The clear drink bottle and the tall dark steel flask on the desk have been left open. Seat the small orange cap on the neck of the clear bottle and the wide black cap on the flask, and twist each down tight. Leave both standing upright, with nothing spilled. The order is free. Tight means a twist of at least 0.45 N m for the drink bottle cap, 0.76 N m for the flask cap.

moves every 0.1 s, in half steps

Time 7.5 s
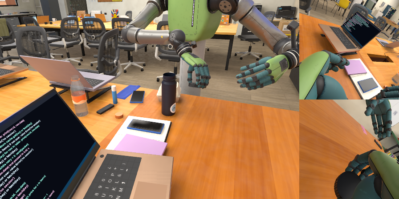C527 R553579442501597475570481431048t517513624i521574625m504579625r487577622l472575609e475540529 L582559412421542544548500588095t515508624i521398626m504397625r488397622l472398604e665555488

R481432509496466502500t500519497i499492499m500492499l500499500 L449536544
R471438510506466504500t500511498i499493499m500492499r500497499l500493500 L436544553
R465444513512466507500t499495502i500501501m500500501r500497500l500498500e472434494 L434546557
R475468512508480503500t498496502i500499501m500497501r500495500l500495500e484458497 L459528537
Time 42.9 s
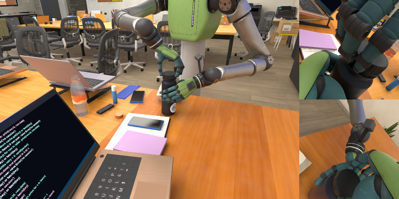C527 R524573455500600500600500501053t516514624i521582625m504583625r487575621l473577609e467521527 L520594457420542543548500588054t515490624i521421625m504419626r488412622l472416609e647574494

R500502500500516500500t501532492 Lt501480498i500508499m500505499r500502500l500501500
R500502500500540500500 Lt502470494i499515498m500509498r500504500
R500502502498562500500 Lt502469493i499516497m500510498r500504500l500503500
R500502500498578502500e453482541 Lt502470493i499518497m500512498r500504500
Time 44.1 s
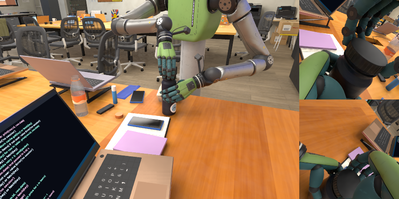C527 R525573455501600500496500400053t514514624i521582625m504583625r487575621l473577609e462533537 L520594457421543543548500588048t516485624i521423625m504420625r488415622l473416609e647574494

R500502500500610502500e564504441
R500502500500602502500e561482436
R500502500500578504500e550474447
R500502500502550504500e537484467
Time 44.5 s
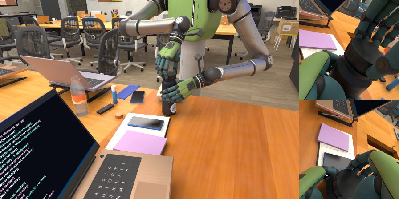C527 R525573454501600499431500427053t515514624i521582625m504583625r487575621l473577609e474532525 L520594457421543543548501588048t515485624i522424625m504420625r488415622l473416609e647574494

R498500502502524502500e519494485
hold
hold
Li499515498l499503501
R500502500500498500500t501519497i500488499m500493499r500498500
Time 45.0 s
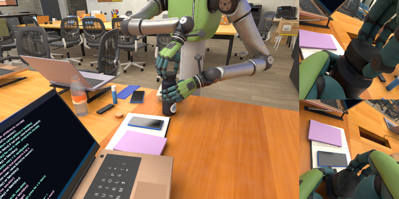C527 R525573454500600500424500435053t515514624i521582625m504583625r487575621l473577609e476531523 L520594457420543543548501588048t515485624i522424625m504420625r488415622l473416609e647574494

R500502500500492500500t500503500i500498500m500499500r500499500
R500500502500488502500t500499500i500501500m500501500r500501500l500501500
R500500502500488502500t499499500i499501500m500502500r500502500l500502500
R500502502502474500500t499499500i499501500m500502500r500503500l500503500
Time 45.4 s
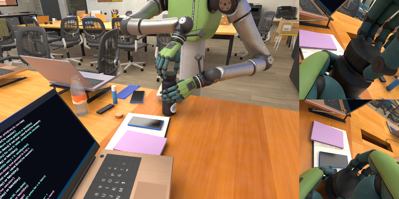C527 R525573454500600499428499431058t516512624i521584625m504585626r487576621l473578609e475531524 L520594457420543543548501588048t515485624i521423625m504420625r488415622l472416609e647574494

R500502502502438500500t499498500i500502500m500502500r500503500l500503500 Ll500502500
R498502502500406498500t499491500i500506500m500507500r500511500l500510500e428474547
R498500502500396498500t499490500i500510500m500508500r500513500l500513499e426468553
R500498502500394498500t500493500i500508500m500505500r500511500e438470550
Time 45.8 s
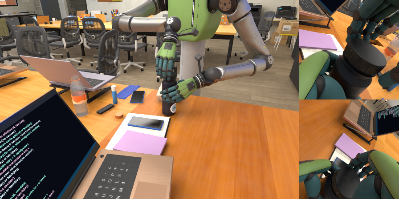C527 R524574455499600501479500402071t515504625i521591626m504591626r487586621l472589609e463526533 L520594456420542543548500588048t516485624i521423625m504420625r488415622l472417609e647574494

R500498502500396498500t500498500i500501500m500500499e453470541
R498498502500400498500i500496500m500498500e466454524
R498498500500410498500m500499500e479458511
R498496498498420498500
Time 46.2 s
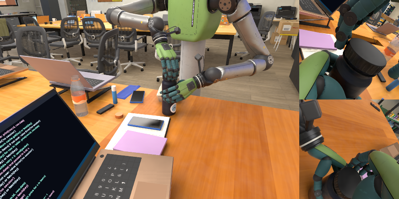C527 R524574455499600501550501414073t515502624i521591626m504591625r487591621l473592608e455518538 L520594456420542543548500588048t516485624i521423625m504420625r487415622l472417609e647574494

R498498498500422498500
R498498498500422498500
R500500500500420498500
R500500500500410498500
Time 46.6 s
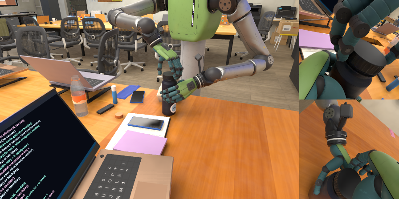C527 R524574455499600500590501457073t515502625i521591626m504591625r487591621l473592608e459521535 L520594457420542543548500588048t516485624i521423625m504420625r487415622l472417609e647574494

R500500500500406498500e554504448 Lt500470493r501504499l501502500
R500498500500436500500e539488461
hold
R500500500500496500500
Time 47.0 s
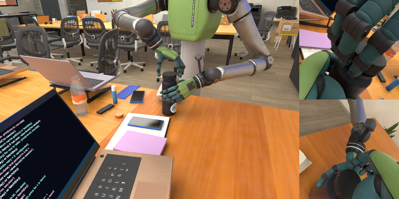C527 R524573455500600500600500501073t515502625i521591626m504591625r487591621l473592608e467521527 L520594457420542543548500588048t515485624i521423625m504420625r488415621l472416609e647574494

hold
hold
R498500498t500502500i500499500m500498500r500497500l500497501
R500500498500502502500t500504500i500496500m500495500r500494500l500495501
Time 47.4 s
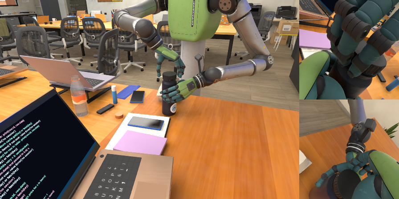C527 R524574455500600500600500502073t515503625i521590626m504591625r487591621l473591609e467521527 L520594457420542543548500588048t515485624i521423625m504420625r488415621l472416609e647574494

R500500496t500504500l500495501
R500500496500502500500t500504500i500496500m500495500r500495500l500498500
R500500498t500504500i500496500m500495500r500495500l499502499
R500500500500502500500t500504500i500496500m500495500r500495500l499503498
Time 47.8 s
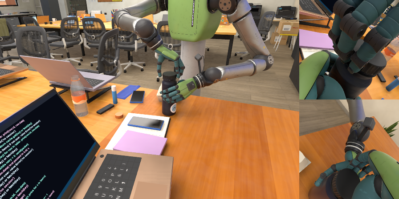C527 R524574454500600500600500500062t515507625i521585626m504584625r487584621l474582611e467521527 L520594456420542543548500588048t515485624i521423625m504420625r488415621l472416609e647574494

R500500500t500504500i500496500m500495500r500495500l499504498
R500500500500506500500t500504500i500496500m499500500r500495500l499504498
R500500500500524500500t500499500i501500500m500501500r500495500l499508498
R500500500500546500500t501511499i500495499m500497499r500499500
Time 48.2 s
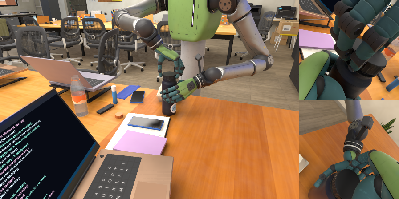C527 R524574454500600500600500496058t515510624i521583626m504583626r487578621l474583611e466521528 L520594456420542543548500588048t515485624i521423625m504420625r488415621l472416609e647574494

R500502500498568500500t502523497i499489499m500492499l499506498e455484539
R500502500498580502500t503532494i499483498m500489498l500501500 Lt501473495r500504500l501504501
R500502500498584502500
R502502498500580500500t502531493i499480497m500486497r500498500l500498501e476478522
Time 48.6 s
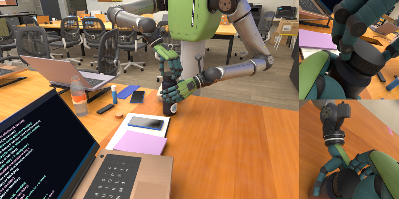C527 R524574454499600500580501440054t515514624i521583625m504583625r487578621l472589609e457515535 L520594456421542544548500588045t515483623i521424625m504422625r488416621l472416609e647574493

R502502498500576498500l500499500e491520517 Lt500472494r500504500l501502500
R502502498500582500500r500498500e505566516
R500502498498592500500l500501500e520582505
R498502496498590500500e529560492
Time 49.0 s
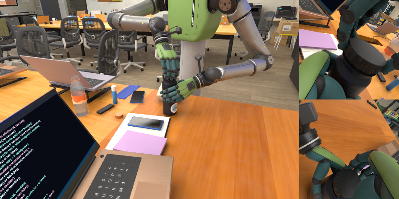C527 R525574454500600500531500405053t515514624i521582625m503583625r487576621l473585610e458525538 L520594456421542544548500588045t515484624i521424625m504422625r488416621l473416609e647574493

R498500496498576502500
R498500496500564502500
R498500496500554502500
R498500496498552502500
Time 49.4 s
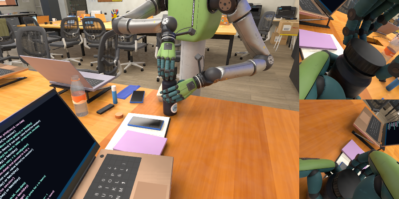C527 R525574454500600500482500402053t515513624i521581625m503582625r487576621l472588610e464531534 L520594456421543543548500588045t515483624i521424625m504422625r487416621l473416609e647574493

R498500498498552502500
R496500498500552502500e536508473
R496500498500552502500e538506471 Ll500504501
R498500498500552502500e536498471
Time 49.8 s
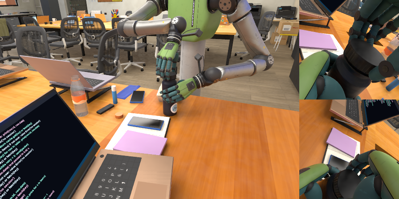C527 R525574453501600500446500416053t512513624i521580625m504582625r487576621l472588610e471534528 L520594456421543544548500588045t514483624i521424625m504422625r487416621l473415609e647574493

R496500498500552502500t505532493i499484498m501488498r501496499e535484466
R496500498500546502500e530482470 Lt503472494l499503501
R496500500500534502500t512533493e522488480
R500500500500490500500e494504506 L500500500500500500500
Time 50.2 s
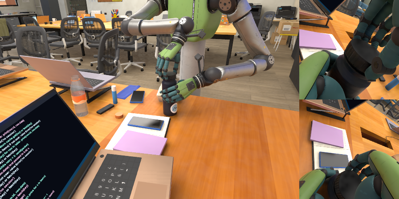C527 R525574453501600500423500436053t506512623i523579625m505582626r488577621l473588610e477531523 L520594457421543544549500587045t513483624i521424625m504422625r488416621l472415609e647573492

Rt516533493r500496499
hold
hold
hold
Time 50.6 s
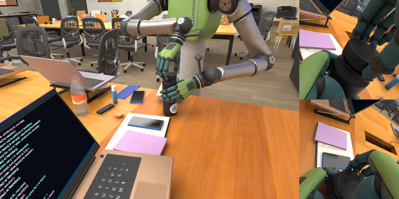C527 R525574453501600500430501428053t513512624i522580626m505582626r488575621l473588610e475532525 L520594457421542545550500587044t514483623i521425625m504422625r488416621l472415609e647573491

R498500500500514502500
R500500500500528502500e519492483 L498500502
R500500500500534500500e522480478
R498500500500536502500e524486480 Lt505473495m500506498r500504500l499503500
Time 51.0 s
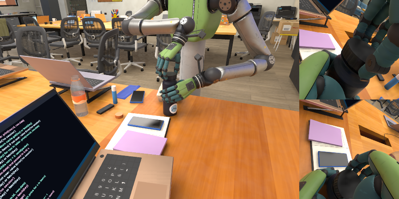C527 R525574453502600500421501439053t512512624i522580626m505582626r488575621l473588610e478530522 L519594457422542545550500587042t513482623i521426625m504424625r488417622l472414609e647573491

R496500500500536502500e526488480 L500500500
R498500500500534502500t513533492m499488497r500497500e521482482 L500500500
R496500500500522502500e513486487 Lr500504499l499505501
Rt516534492
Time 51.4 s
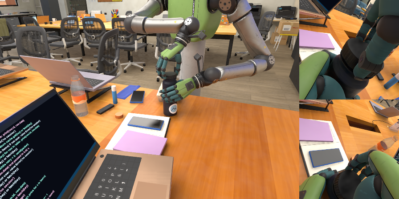C527 R525574453501600500410501456053t510512624i523579626m505582626r488576621l473588610e482527519 L519594457422543546551500586040t514482623i521427624m504426625r488418622l472414609e647573491

R498500500500506500500
Rt518534492i497485497m498488497
hold
R496500500500510500500
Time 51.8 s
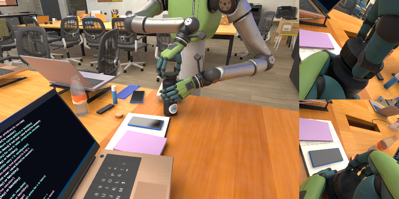C527 R525574453501600500410501456053t511512624i522579625m504582626r488576621l473588610e482527519 L519594457422543546551500586039t514482623i521428624m504426624r488419621l472415609e647573490

R496500500500518502500
R498500500500520502500t518535492e517498491 L500500500t506474495i499510499r500504500l500505501
R498500498500520502500e513492491
Re511494493
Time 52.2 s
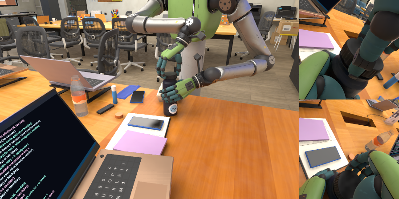C527 R525574453501600500406501465053t512512624i522579625m504582625r487576621l473588610e484527517 L519594457422543546551500586039t514481623i521427624m504427624r488419621l472415609e647573490

hold
Rt519535492r499497500 Lt506475495i499511498m500501499l500504500
R498498500500506500500
hold
Rt512527495i498489498m499491498 Lt504481497i500507500m500501500
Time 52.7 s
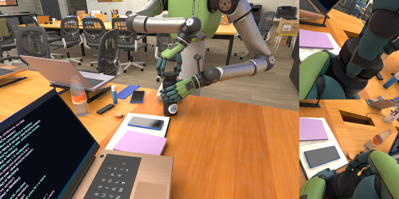C527 R525574453501600500406501466053t513512624i522579625m504582625r487575622l472588610e484527517 L519594457422542547551500586038t515481623i521428624m504427624r488420621l472415609e647573490

R498500500500502502500t505509500i499496500m500497500r500499500 Lt501494499i500502500r500501500l500501500
R498500500500496502500t499499500i500501500m500501500r500501500 Lt500501500i500499500m500499500r500499500l500499500
R498500500500492500500t500499500r500502500 Li500499500r500498500
R498500500500488500500t500499500i500502500m500502500r500503500l500502499 L502502500498496502500t500501500i500499500m500497500r500497500l501500500
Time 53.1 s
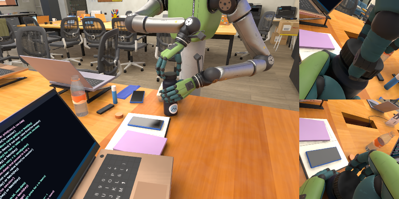C527 R525574453501600500408501461057t512509624i522580625m504582626r487576622l472588610e483526518 L519594457421542545550500587043t514484623i521425624m504426624r488418621l472414609e646574492

R500498500500478500500t500499500i500503500m500503500r500503500l500503499 Lt500501500i500499500m500497500r500497500l500497500
R500492500500470500500t501495500i500506500m500506500r500507500l501503499 Lt500504500i500494500m500492500r500494500
R500472500500480500500t502491500i499511500m500511500r501512500l500509497 L500500500t500512501i500485501m500487501r500490500l500494499
R496452500498492502500t502490500i499510500m500510500r501513500l499512495e486468499 L500500500498500500500t500520501i500481501m500483501r500486500l500492497
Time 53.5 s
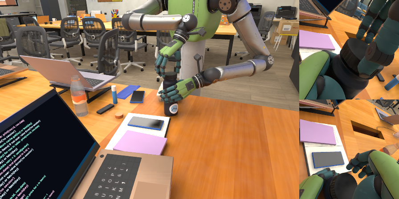C527 R525570453501600500415501447073t514502624i522589626m504591626r487586622l473593608e479524519 L519594457421543544549501587062t514492624i521414625m504415625r488410622l472409608e647574492

R472442500496490504500t502495500m500505500r501510500l500508497 Lt501521501i500477500m500482501r500483500l500489496
R442444502491482507500t501500500l500505498 L498500500500500500500t501515500i500489501m500486500r500490500l500491496
R415468504489478509500l501500500 Lr500495500
R403498505489478509500l500498501 Li500499500l500498499
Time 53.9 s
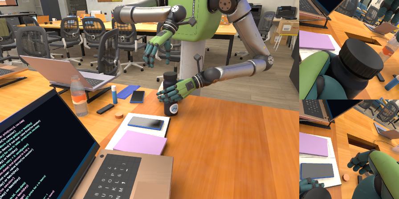C527 R510561453495600493424492436079t515500624i521593625m504594626r488593622l473599605e468516525 L519594457421543544549502587096t515511623i521399626m504399625r488397622l473401605e646574492

R401526505489478509500l500497501e425496571 L500500500502498500500i500499500l499498499
R405544505489478509500l500497501e435504571 L504498498r500501500
R411560508489478509500l500498501e442516574 L521490489
R419570508489478509500l500498501e453524573 L542478477500500498500t499499500
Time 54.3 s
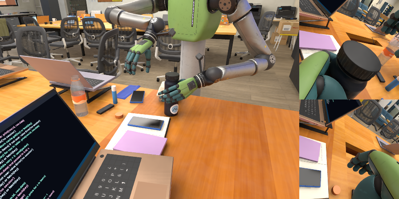C527 R490571454490598484436481425078t515500624i521593625m504594626r488593622l473596607e453517541 L522593455421542544549501587096t516511623i521397625m504398625r488397622l472398604e648572492

R419572508489478509500e461528571 L567468463500496498500
R421572508489478509500l500499500e467528570 L579460456500492500500t500498501
R423574508487478509500l500501500e473528564 L580452450500486500500
R431574505489480509500l500501500e482530555 L564446443500480502500
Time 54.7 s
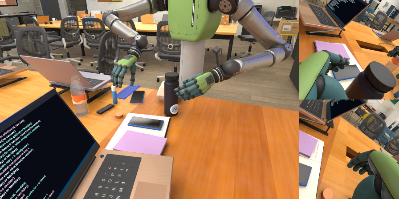C527 R473587455487596474451471418078t515500624i521593625m504594626r488593622l473595607e446523555 L538584445418543537541500591096t515509624i521397625m504398625r488397622l472398604e662560488

R448572500491482507500l500499500e493534538 L523444433500476502500
R468566496491484507500l500499500e502536522 L481444424500476500500
R484552493494488506500e507532511 L458444423500476500500
R492538493496492504500l500499501e508524505 L452444422500474500500
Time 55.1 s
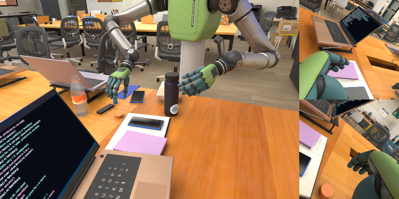C527 R467600454485594468462465415078t515500624i521593625m504594626r488593622l473594607e446530561 L534571428412543522524501597096t515509624i521397625m504398625r488397622l472398604e652569491

R498520496496496502500l500499501e504514502 L449446424500474500500
Rl500499500 L449450430500476500500
Rl500501499 L456456441500480500500
L466462449500484500500
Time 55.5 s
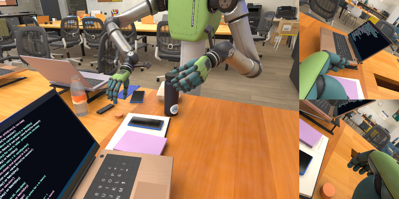C527 R467601454485593466463463415078t515500624i521593625m504594626r488593622l473591608e446532561 L524561413410543507508500600096t515509624i521397625m504398625r488397622l472398604e630580484

L475472462500488500500
L482482475500490500500
hold
L496498498
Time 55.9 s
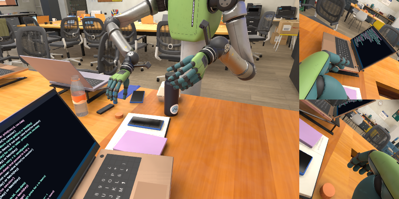C527 R467601454485593466463463415078t515500624i521593625m504594626r488593622l473591608e446532561 L521557408410543502503500600096t515509624i521397625m504398625r488397622l472398604e621581480

L500500500
hold
hold
Re505522512
Re510546525
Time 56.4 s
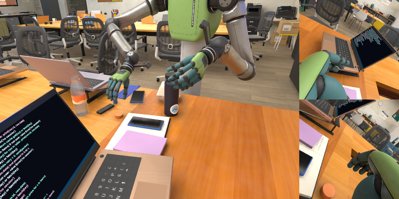C527 R467601454485593466463463415078t515500624i521593625m504594626r488593622l473591608e447534562 L521557408409542502503500600096t515509624i521397625m504398625r488397622l472398604e621581480

R500502500e516554529
Re518554527
R500502500500500500500e522554526
Re524554524
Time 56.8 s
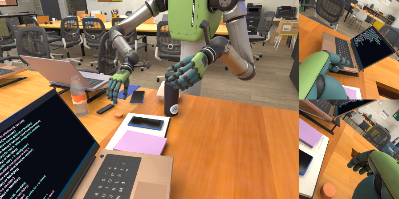C527 R467601454485593467463464415078t515500624i521593625m504594626r488593622l473591608e451545568 L521557408409542502503500600096t515509624i521397625m504398625r488397622l472398604e621581480

Re521542520
hold
R500500500500500500500
hold
hold
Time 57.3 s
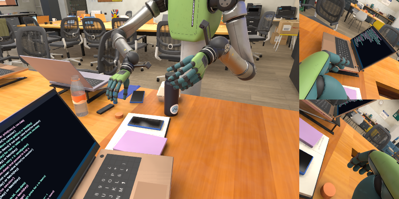C527 R467601454485593467463464415078t515500624i521593625m504594626r488593622l473591608e453551570 L521557408409542502503500600096t515509624i521397625m504398625r488397622l472398604e621581480

R498508494506500496500t500506500i500495500m500495500r500495500l499495501
R497520484515498493500t500511500i500489500m500490500r500489500l499495501
R494532475521498491500t500512500i500488500m500489500r500489500l499496500
R492540471527498490500t500503500i500499500m500499499r500495500l499501499
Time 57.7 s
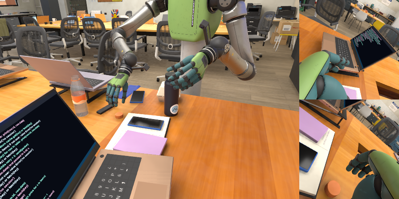C527 R466607450491597478462476411057t515510624i521582625m504584626r488583622l473583611e454548564 L521557408410543502503500600096t515509624i521397625m504398625r488397622l472398604e621581480

R492544471529498488500t500513499i499494500m500497499r500497500l499500498
R494544475527498488500t500503500i500498500m500496500l499504498
R495540484523498490500t500509500i500494500m500496500l500500498
R499538490519498491500t500497500i500501500m500497500
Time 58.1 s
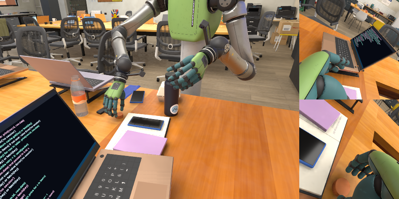C527 R465617446499600497463497407048t515517624i521579626m504581625r488581622l473584609e457544552 L521557408410543502503500600096t515509624i521397625m504398625r488397622l472398604e621581480

R500528496i500501500
R500518498502500500500
R500510502
hold
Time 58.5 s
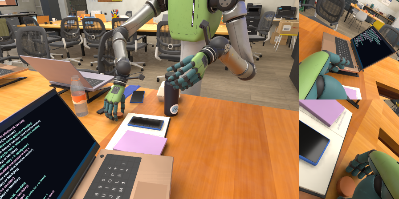C527 R465620446500600499463499407052t515514624i521581626m504580625r488581622l473583609e460545549 L521557408409542502503500600096t515509624i521397625m504398625r488397622l472398604e621581480

hold
hold
Rt500505500i500495500m500495500r500495500l500494500
R500500502
R502498502502502500500m500495500r500495500l500494500
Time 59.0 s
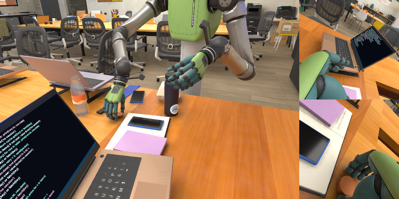C527 R465620446500600500463500407044t515517624i521577626m504576625r488577622l473578609e460545549 L521557408409542502503500600096t515509624i521397625m504398625r488397622l472398604e621581480

Rt500504500i500495500m500495500r500495500l500495500
R500500498i500495500m500495500r500495500l500495500
Rt500503500i500494500m500495500r500494500l500495500
Rt500503500i500494500m500495500r500494500l500495500
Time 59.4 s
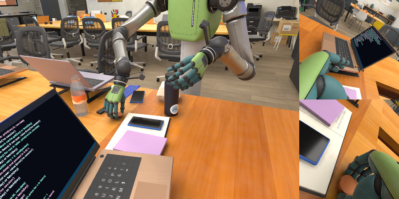C527 R465620446500600500462500407035t515521624i521571626m504570625r488571622l473572609e460545549 L521557408409542502503500600096t515509624i521397625m504398625r488397622l472398604e621581480

Rt500504500i500494500m500495500r500494500l500495500
Rt500499500i500494500m500495500r500494500l500495500
Rt500502500i500498500m500500499
Rt500510498i500496498m500499499
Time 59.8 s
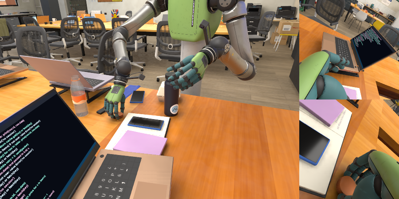C527 R465620446500600500462500407033t515520625i521568626m504568625r488564622l472566609e460545549 L521557408409542502503500600096t515509624i521397625m504398625r488397622l472398604e621581480

Rt501517497i500495498m500499499l500499500
Rt501517496i499493498m500497499
Ri499490498m500495499r500499500l500499500
Rm500494499l500498500
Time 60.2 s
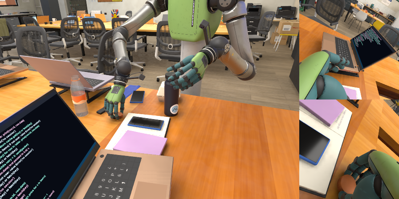C527 R465620446500600500462500407030t515524624i521569626m504569625r488563622l472565609e460545549 L521557408409542502503500600096t515509624i521397625m504398625r488397622l472398604e621581480

Rt501514497
Rl500499500
R500494500
R500484500e490486501
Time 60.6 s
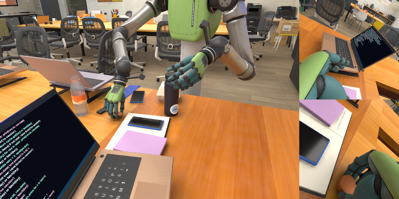C527 R465619446500600500462500407030t515523624i521569626m503568626r488563622l472564609e460545549 L521557408409542502503500600096t515509624i521397625m504398625r488397622l472398604e621581480

R500472500
R500458500498496502500
R500434500495484508500
R502414502491474513500
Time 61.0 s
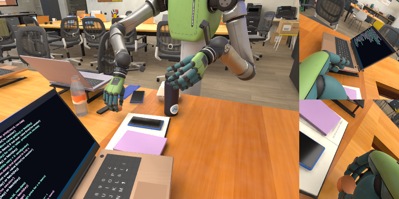C527 R465607446496600497470496405030t515523624i521569626m503568626r488563622l472564609e455540551 L521557408409542502503500600096t515509624i521397625m504398625r488397622l472398604e621581480

R502406502489470517500e460450525
R502408502489468517500e462446523
R502406502489468517500e466446524
R500408504489468515500e470448524 L496500504
